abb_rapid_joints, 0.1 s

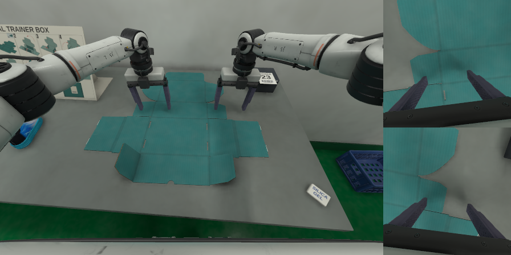R joints 94 15 -113 49 -70 76 30, 614 -164 38, -1 4 -100, 0 -100 -4, 110. L joints 85 16 -89 47 -91 86 31, 615 158 39, -1 -4 -100, 0 -100 4, 110. Torso joints 322. Base. Head 0 52. Camera 146 0 484, 62 0 -78, 0 -100 0
T_ROB_R: MoveAbsJ [94.1,15.4,-112.9,48.6,-69.9,75.9,29.7], vmax, fine, tool0;
T_ROB_R: g_MoveTo 110.3;
T_ROB_L: MoveAbsJ [84.7,16.0,-89.1,47.4,-91.0,85.6,31.3], vmax, fine, tool0;
T_ROB_L: g_MoveTo 110.0;
Set_torso [321.8];
Set_base [0.0,0.0,0.0];
Set_head [0.1,51.6];

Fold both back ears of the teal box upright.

T_ROB_R: MoveAbsJ [91.9,14.6,-113.3,47.5,-71.0,73.4,29.8], vmax, fine, tool0;
T_ROB_L: MoveAbsJ [82.8,15.3,-89.8,46.7,-92.4,82.8,31.4], vmax, fine, tool0;
Set_base [-0.1,0.0,0.0];
